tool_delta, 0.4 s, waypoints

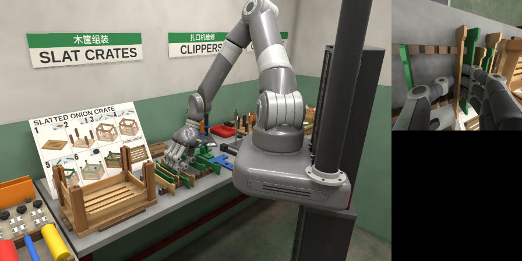R -72 531 1006, -32 90 -28, -68 -43 -60, 11, tips 0 -18 175, 30 16 178, 0 16 178, -30 16 178. Base. Camera 570, 0 34 94, 100 0 0

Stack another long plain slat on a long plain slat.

R500500502500500500497t500504500i500500501m500501500r500500500 B500500500
